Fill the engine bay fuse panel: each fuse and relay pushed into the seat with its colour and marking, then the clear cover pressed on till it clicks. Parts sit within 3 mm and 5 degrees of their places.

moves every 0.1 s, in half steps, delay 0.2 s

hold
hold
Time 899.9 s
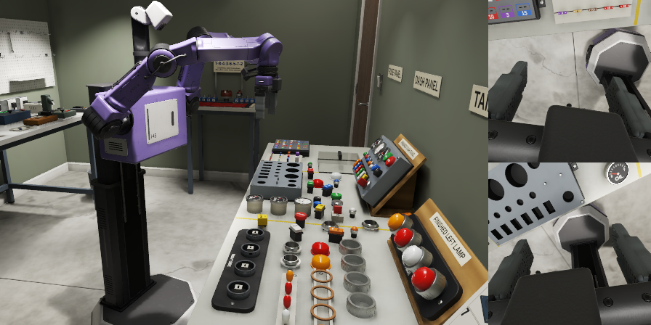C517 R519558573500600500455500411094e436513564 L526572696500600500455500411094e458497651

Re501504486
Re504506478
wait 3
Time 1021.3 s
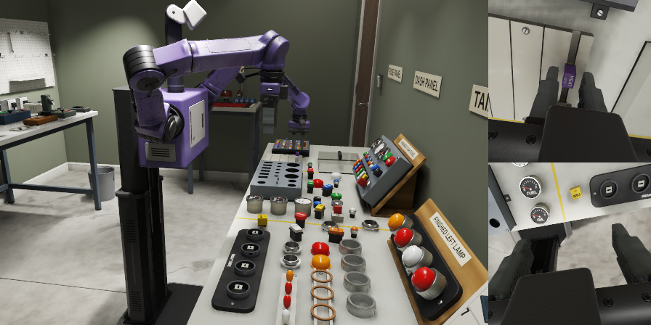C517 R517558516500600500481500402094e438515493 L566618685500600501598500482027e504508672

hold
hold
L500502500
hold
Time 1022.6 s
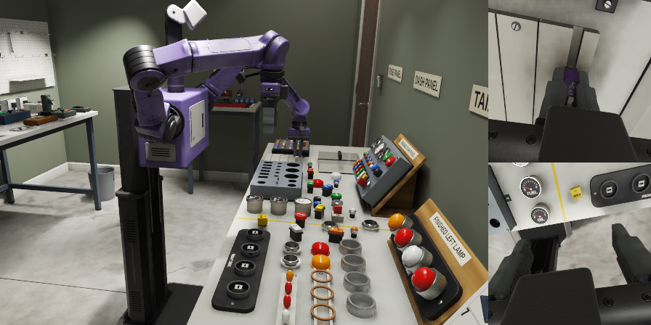C517 R518558516500600500481500402094e438515493 L566624684500600500598500482014e507511671

L499446523
L498438548
L497446581
L496464608
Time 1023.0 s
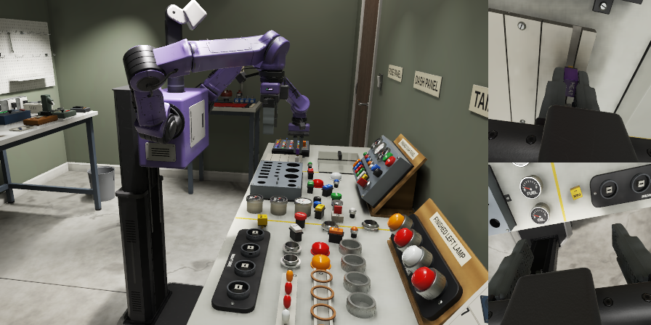C517 R518558516500600500481500402094e438515493 L566617686500600500598500482014e503508672

L496484624
L497500626
L497514606
L497522576
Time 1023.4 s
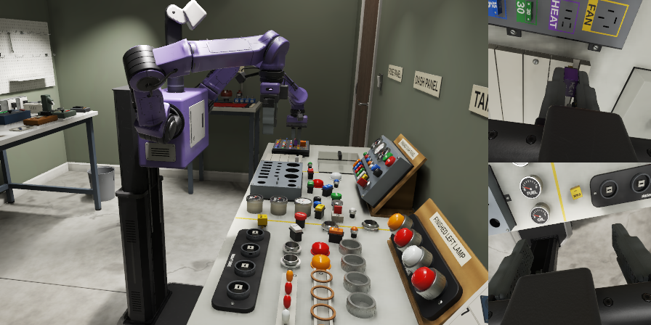C517 R517558516500600500481500402094e438515493 L565613704500600500598500482014e502508682

L497518545
hold
L499504507
hold
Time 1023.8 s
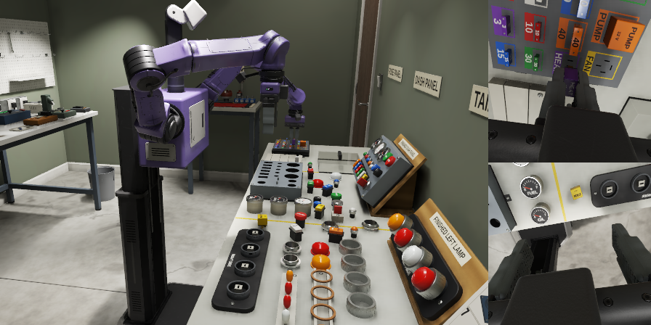C517 R518558516500600500481500402094e438515493 L565616713500600500598500482014e503511687

hold
L500500500
hold
L499502498
L499506498
L499510498
L500514500
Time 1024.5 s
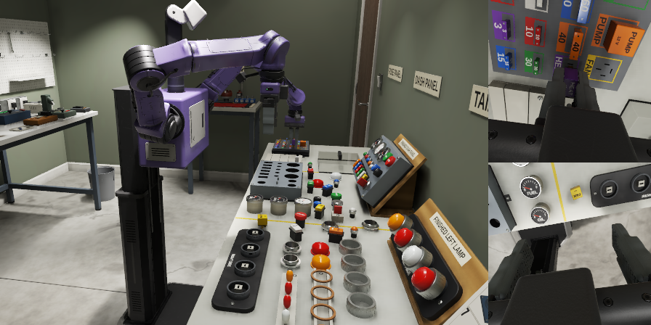C517 R518558516500600500481500402094e438515493 L565616714500600500598500482014e503511687

L500516500
L500518500
L500520500
L500522500
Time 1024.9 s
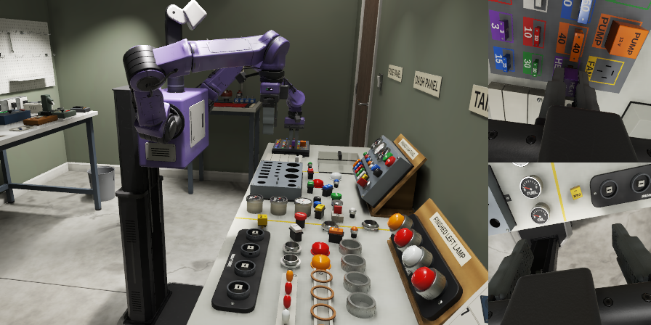C517 R518558516500600500481500402094e438515493 L565618714500600500598500482014e504511687

L500526500
L500530500
L500536500
L500540500
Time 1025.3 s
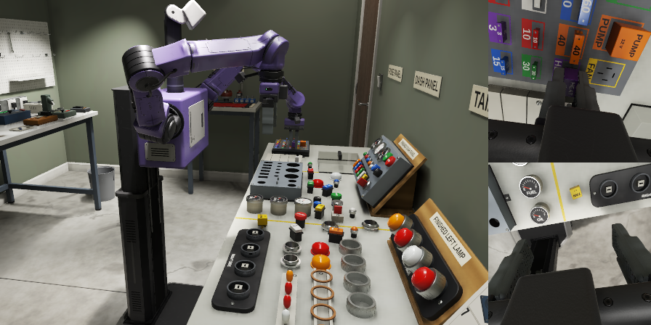C517 R517558516500600500481500402094e438515493 L565619714501600501598500481014e505512687

hold
L500528500
L500514500
L500498500
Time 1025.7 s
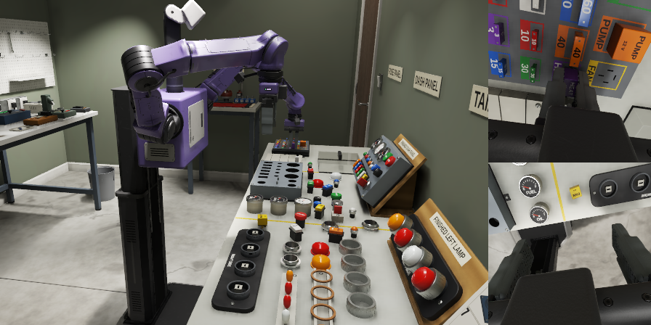C517 R517558515500600500481501402094e438515493 L565620714501600501598499481014e506513688

L500494500
hold
hold
hold
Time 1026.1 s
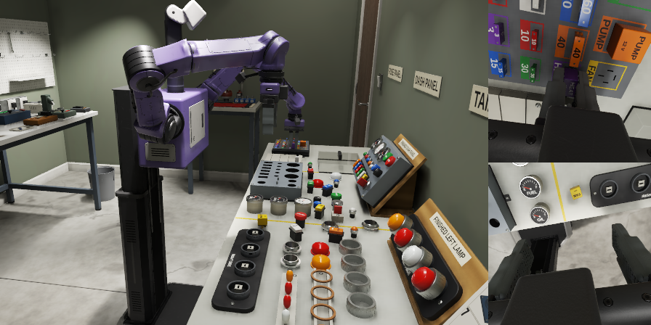C517 R518558516500600500481500402094e438515493 L565620714500600500598500481014e505513687

hold
L499496498499500498514
L500498500
L499500498
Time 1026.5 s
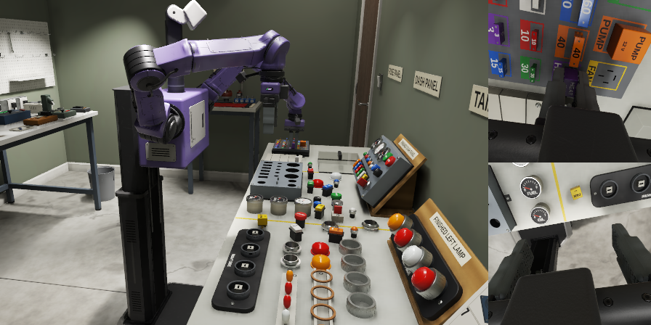C517 R518558516500600500481500402094e438515493 L565620714500600500598500482028e505512687

L500498500
L500480500
L500460496
L497450468
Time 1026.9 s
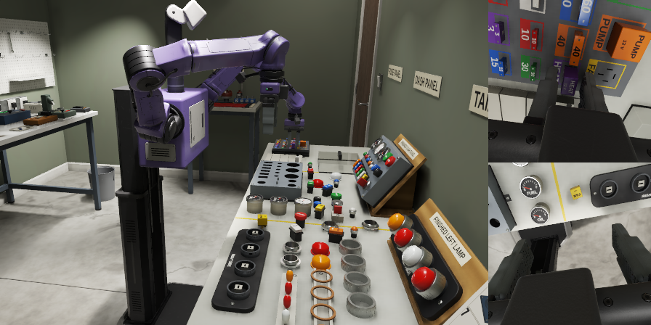C517 R517558516500600500481500402094e438515493 L565620713500600500598500482028e505512688

L495452435e474468464
L494462399e476466447
L493476375e481470433
L492488361e486476426
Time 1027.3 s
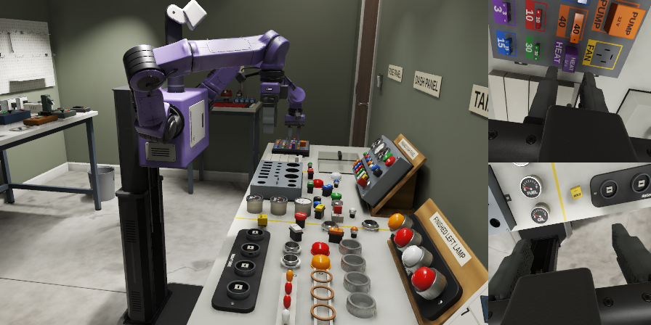C517 R517558516500600500481500402094e438515493 L565612706501600500598499482028e501507683

L491500355e488484422
L491508355e494492424
L491520360
L494538381
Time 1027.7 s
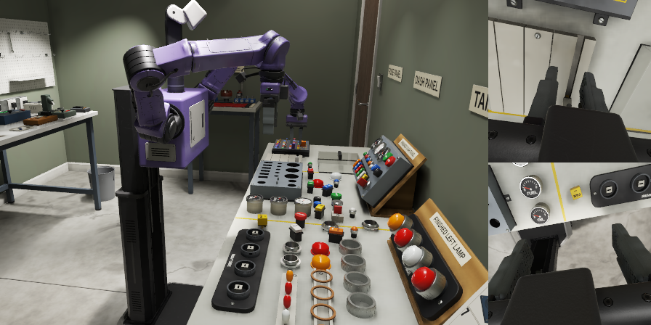C517 R517558516500600500481500402094e438515493 L564611684501600500598499482028e499504671

L494556411
L496566446
L497568472
L499550489
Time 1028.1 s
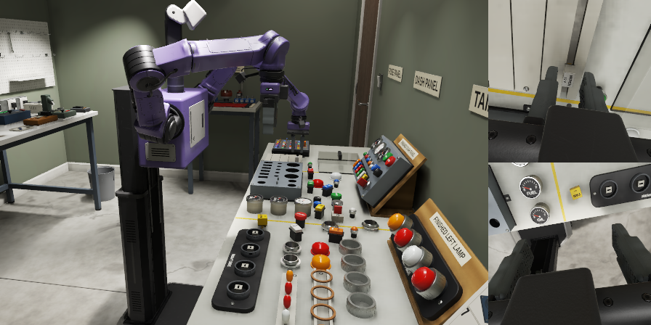C517 R517558516500600500481500402094e438515493 L563618668500600500598500482028e501506662

hold
hold
hold
hold
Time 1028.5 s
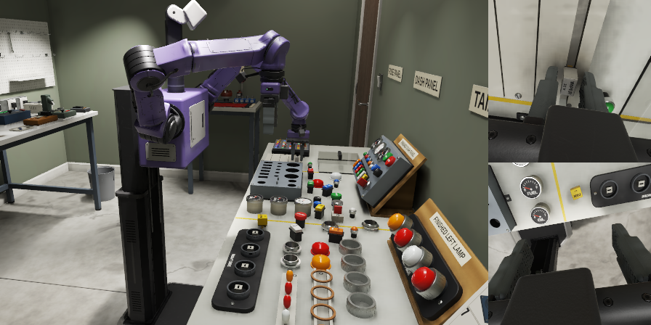C517 R518558516500600500481500402094e438515493 L563624667500600500598500482028e504509662

hold
L501500502500500500472
hold
L500500500
hold
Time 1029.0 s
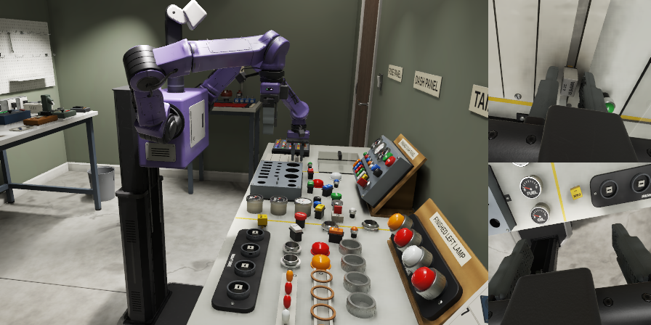C517 R518558516500600500481500402094e438515493 L563624667500600500598500482014e504509662

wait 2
L500496500
L500480500
L500462500
L499434503
L501416511
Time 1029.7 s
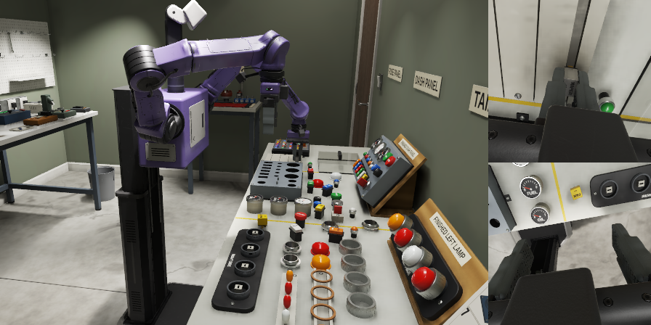C517 R518558516500600500481500402094e438515493 L563623667500600500598500482014e503508662

L503420544
L506436580
L511458614
L516476634
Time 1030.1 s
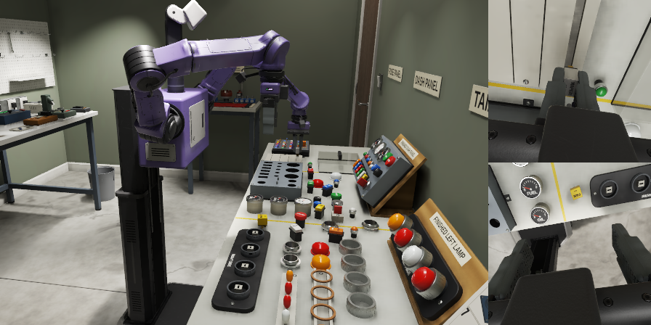C517 R517558516500600500481500402094e438515493 L563611670501600500598499481014e497503664

L517486643
L516492645
L513494645
L513496645
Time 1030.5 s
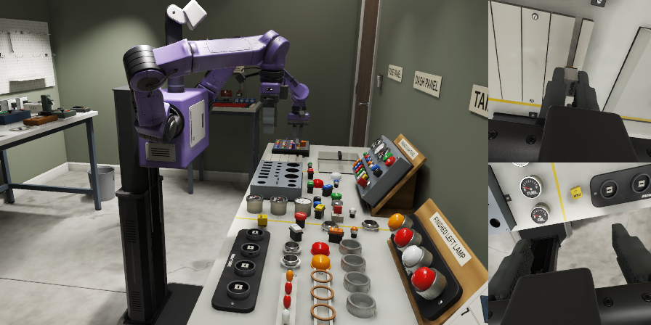C517 R518558516500600500481500402094e438515493 L565607687500600499598500482014e498504673

L514500646
L516502645
L514506646
L514506646
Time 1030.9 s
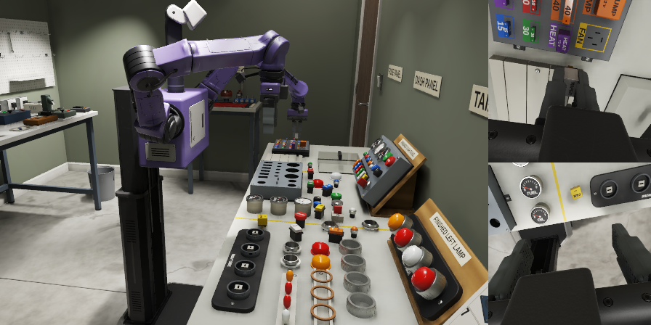C517 R517558516500600500481500402094e438515493 L568606712500600499598500481014e501509688

L514508646
L514512642
L512524625
L510538601
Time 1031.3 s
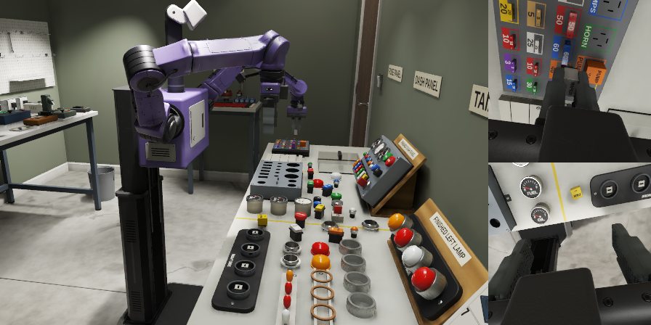C517 R517558516500600500481500402094e438515493 L570607735500600499598500481014e504518700

L507546564
L504544534
L504532512
hold
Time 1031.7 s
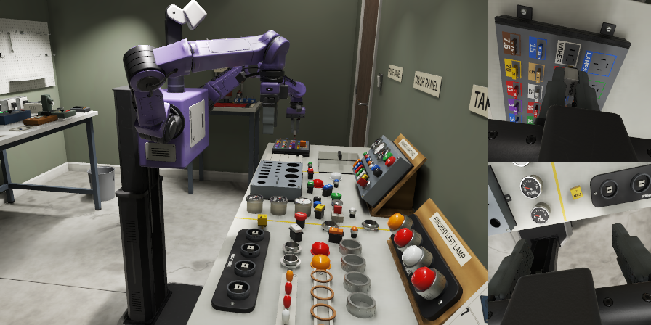C517 R518558516500600500481500402094e438515493 L572613750500600499598500481014e507528707

hold
hold
hold
L499504498
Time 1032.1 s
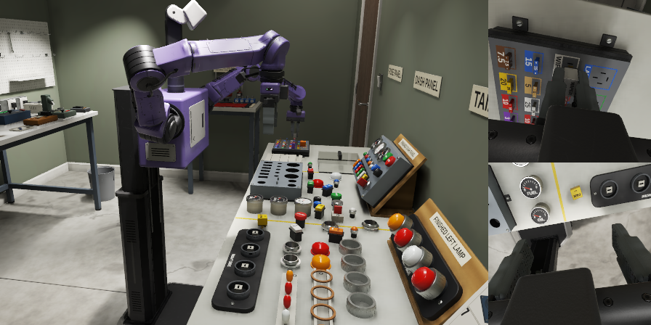C517 R518558516500600500481500402094e438515493 L572616751500600500598500481014e508529707

L499506498
L499510498
L500512500
L500516500
L500518500
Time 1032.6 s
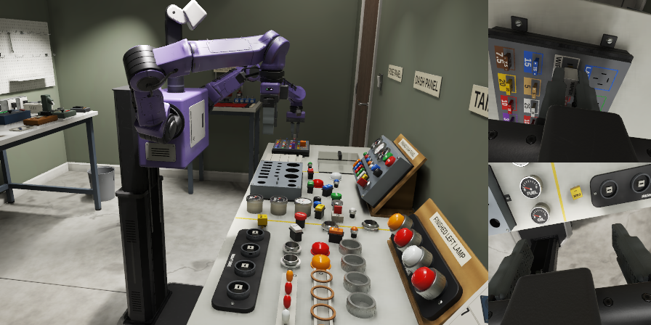C517 R517558516500600500481500402094e438515493 L572617751500600500598500482014e508530707

L500520500
L500524500
L500528500
L500532500
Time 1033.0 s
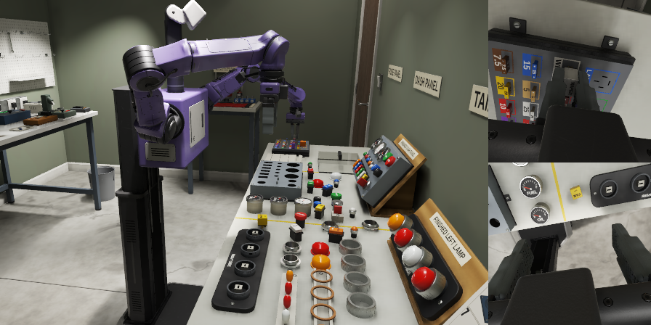C517 R517558516500600500481500402094e438515493 L572619751501600500598499481014e509531707

L500538500
L500542500
hold
L500530500
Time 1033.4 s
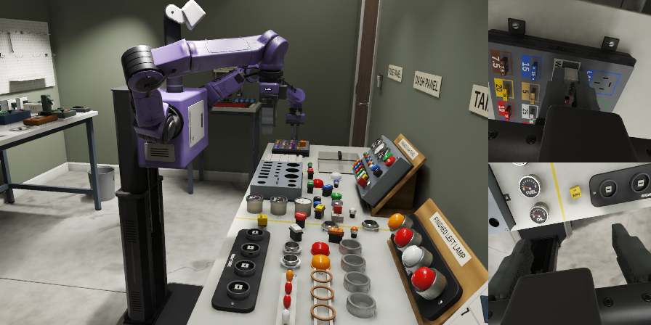C517 R517558515500600500481501402094e438515493 L572620751501600501598499481014e509532707

L500516500
L500500500
L500496500
hold
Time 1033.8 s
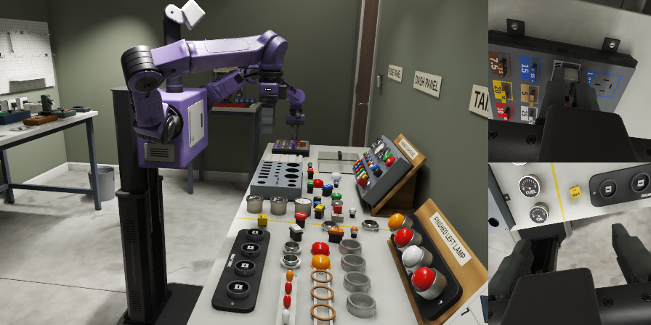C517 R517558515500600500481500402094e438515493 L572620751501600501598499481014e509532707

hold
hold
hold
L500498500500500500514
